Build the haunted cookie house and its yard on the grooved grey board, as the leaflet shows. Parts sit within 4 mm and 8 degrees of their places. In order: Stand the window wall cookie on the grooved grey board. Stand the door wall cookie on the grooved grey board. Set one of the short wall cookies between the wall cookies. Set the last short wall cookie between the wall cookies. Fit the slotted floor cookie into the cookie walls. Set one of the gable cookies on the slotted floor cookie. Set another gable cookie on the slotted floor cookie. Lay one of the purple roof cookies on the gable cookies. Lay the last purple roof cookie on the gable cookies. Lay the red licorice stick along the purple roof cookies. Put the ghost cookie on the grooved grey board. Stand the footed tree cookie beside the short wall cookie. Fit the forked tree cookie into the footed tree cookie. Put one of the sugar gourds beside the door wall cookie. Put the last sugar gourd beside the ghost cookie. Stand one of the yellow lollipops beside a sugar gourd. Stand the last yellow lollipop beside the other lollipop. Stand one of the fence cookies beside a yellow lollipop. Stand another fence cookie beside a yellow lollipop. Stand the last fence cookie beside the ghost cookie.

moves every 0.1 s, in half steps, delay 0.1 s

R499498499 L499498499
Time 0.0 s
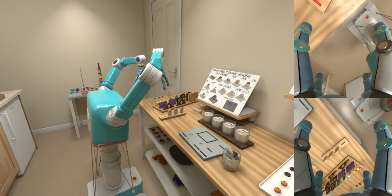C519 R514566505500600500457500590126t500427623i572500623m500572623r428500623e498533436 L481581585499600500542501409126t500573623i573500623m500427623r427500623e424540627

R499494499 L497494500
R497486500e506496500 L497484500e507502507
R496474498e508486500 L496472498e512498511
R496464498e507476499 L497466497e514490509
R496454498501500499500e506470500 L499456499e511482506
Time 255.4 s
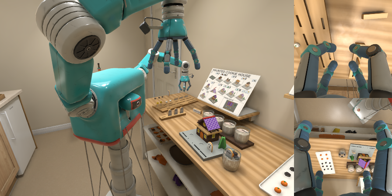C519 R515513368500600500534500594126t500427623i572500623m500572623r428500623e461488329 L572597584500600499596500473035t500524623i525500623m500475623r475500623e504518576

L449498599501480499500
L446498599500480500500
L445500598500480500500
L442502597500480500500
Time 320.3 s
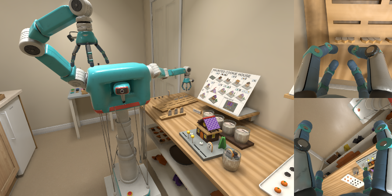C519 R434513419500600500591500541126t500427623i572500623m500572623r428500623e368489431 L598624652500600499476499403029t500521623i521500623m500479623r479500623e533569620

L500538500e503518492
hold
hold
L500498500
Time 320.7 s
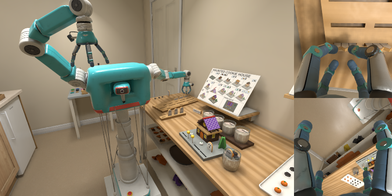C519 R434513419500600500591500541126t500427623i572500623m500572623r428500623e368488431 L598629652500600500475500403029t500521623i521500623m500479623r479500623e534572619

hold
L499502499501500501500
L496510493
L495522491501502501500
L496528496
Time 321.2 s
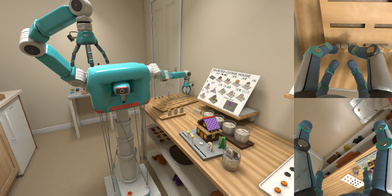C519 R434513419500600500591500541126t500427623i572500623m500572623r428500623e368488431 L598631651499600500475500403029t500521623i521500623m500479623r479500623e533573619

L500530500
L500526500
L500516500
L500506500
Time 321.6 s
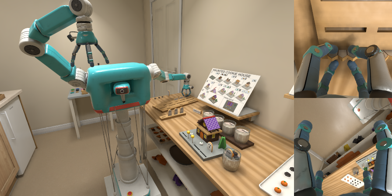C519 R434513419500600500591500541126t500427623i572500623m500572623r428500623e368488431 L597637651499600501474500403029t500521623i521500623m500479623r479500623e534575618

hold
hold
L500498500
hold
hold
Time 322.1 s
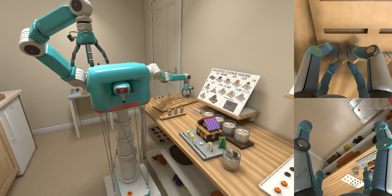C519 R434513419500600500591500541126t500427623i572500623m500572623r428500623e368488431 L597638651499600501474500403029t500521623i521500623m500479623r479500623e534575617

hold
L501498499
hold
L500498500
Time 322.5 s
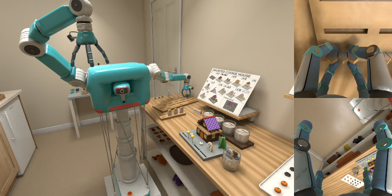C519 R434513419500600500591500541126t500427623i572500623m500572623r428500623e368488431 L598638651499600501474500403029t500521623i521500623m500479623r479500623e534575617

hold
Lt500496500i495500500m500504500r504500500
hold
Lt500496500i495500500m500504500r504500500
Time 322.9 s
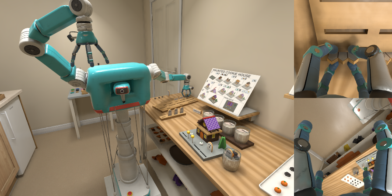C519 R434513419500600500591500541126t500427623i572500623m500572623r428500623e368488431 L598638651499600501474500403026t500520623i520500623m500480623r480500623e534575617

Lt500496500i495500500m500504500r504500500
Lt500496500i495500500m500504500r504500500
Lt500496500i495500500m500505500r504500500
Lt500496500i495500500m500505500r505500500
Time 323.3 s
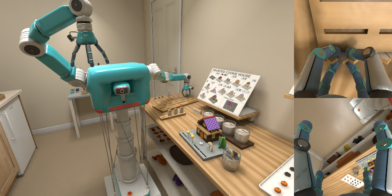C519 R434513419500600500591500541126t500427623i572500623m500572623r428500623e368488431 L598638651499600501474500403016t500515623i514500623m500485623r485500623e534575617

Lt500496500i495500500m500505500r505500500
Lt500498500i498500499m500501500r501500500
Lt500497498i493500496m500506497r505500497
L500494500t500496497i492500495m500508496r507500496
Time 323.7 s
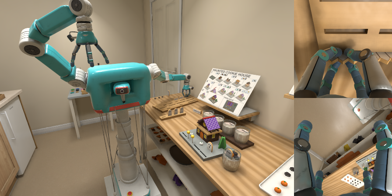C519 R434513419500600500591500541126t500427623i572500623m500572623r428500623e368488431 L598637651499600501475501403012t500512624i512500624m500487624r487500624e534575617

L500484500i493500496m500507496
L500472500r506500497
L500468500
L500456500e495488507
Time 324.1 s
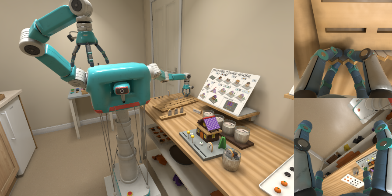C519 R434513419500600500591500541126t500427623i572500623m500572623r428500623e368488431 L598634651499600501475501403010t500512622i511500623m500488623r488500623e533573619

L500436497t500497499e494480511
L495418486500504500500e483472518
L489408464500510500500e471470521
L483418440500518500500e462482518
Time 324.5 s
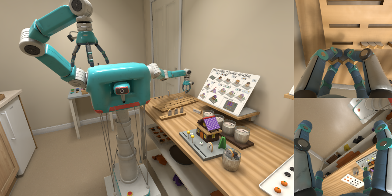C519 R434513419500600500591500541126t500427623i572500623m500572623r428500623e368488431 L597620648499600501472501404010t500512623i511500623m500488623r488500623e529568622

L479444417500524500500
L474470399500528500500
L472488394499530501500
L472496391499532501500e475522499
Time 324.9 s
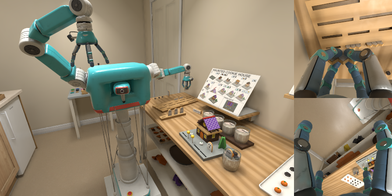C519 R434513419500600500591500541126t500427623i572500623m500572623r428500623e368488431 L592610630500600501455501411010t500512623i511500623m500488623r488500623e521569624

L473500392499532501500e485524495
L473500389499532501500e492522494
L473498389499532501500e500518494
L475498391499532501500e509520492
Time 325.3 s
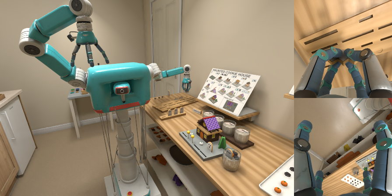C519 R434513419500600500591500541126t500427623i572500623m500572623r428500623e368488431 L586610606499600501435500424010t500512623i511500623m500488623r488500623e519573623

L473498392500530500500
L473500392499530499500
L472500391499532501500
L472498391499532501500e546498488
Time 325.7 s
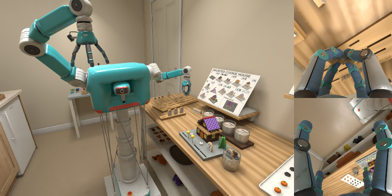C519 R434513419500600500591500541126t500427623i572500623m500572623r428500623e368488431 L580610583500600501420501441010t500512623i511500623m500488623r488500623e524576621

L473498389499532501500e557484489
L473498389499530501500e569486481
L473498389497530500500e578482473
L475498391499530499500e588472467
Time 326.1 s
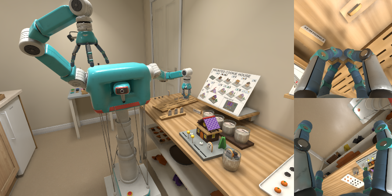C519 R434513419500600500591500541126t500427623i572500623m500572623r428500623e368488431 L574610559499600501408500461010t500512623i511500623m500488623r488500623e539573617

L473498392500532500500e598472450
L472498391499532501500e602456440
L472496388497532500500e605448425
L471498389497530500500e597470410
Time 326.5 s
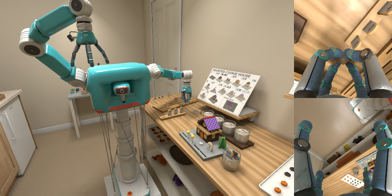C519 R434513419500600500591500541126t500427623i572500623m500572623r428500623e368488431 L568610535500600501401500484010t500512623i511500623m500488623r488500623e561563603

L471498389499530501500e591478394
L474496397499530501500e578470392
L478496412499526501500
L480498424499522501500
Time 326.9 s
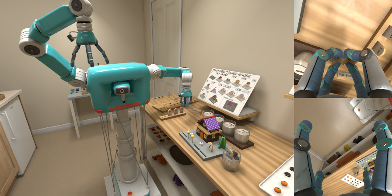C519 R434513419500600500591500541126t500427623i572500623m500572623r428500623e368488431 L562610513500600501400500506010t500512623i511500623m500488623r488500623e578557581

L480498427499520501500
L480498424497522500500
L479498420497524500500
L477500411499526501500
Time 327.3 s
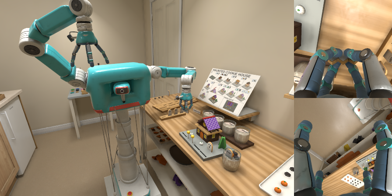C519 R434513419500600500591500541126t500427623i572500623m500572623r428500623e368488431 L558610497500600501402500522010t500512623i511500623m500488623r488500623e584561561

L473502401499528501500t500496498i495500498e505544383
L473522401500528500500e499536391
L475546409499526499500
L482572435499518499500
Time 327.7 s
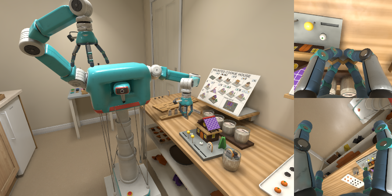C519 R434513419500600500591500541126t500427623i572500623m500572623r428500623e368488431 L553614476500600501409500541010t500512623i511500623m500488623r488500623e583571538

L489588464500510500500
L496580487499504501500
L499558499497502500500
L500530500
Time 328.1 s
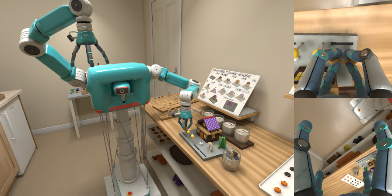C519 R434513419500600500591500541126t500427623i572500623m500572623r428500623e368488431 L551631469500600501412499548010t500512623i511500623m500488623r488500623e580580535

L499510501
hold
hold
hold
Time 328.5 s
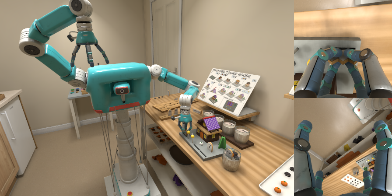C519 R434513419500600500591500541126t500427623i572500623m500572623r428500623e368488431 L551634469500600500412500548010t500512623i511500623m500488623r488500623e580580535

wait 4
L497500500
L496504498
L497506500
L500506500
